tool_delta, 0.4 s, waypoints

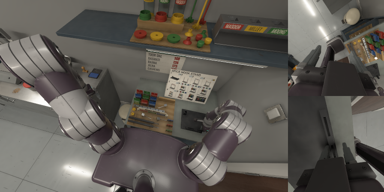R 507 944 221, 8 96 -26, -25 -23 -94, 43. L -337 586 328, -1 100 0, 81 0 59, 94. Base. Camera 978, 0 85 53, 100 0 0

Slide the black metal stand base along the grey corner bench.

R489531508492499498491 L499498500500500500500 B500500500
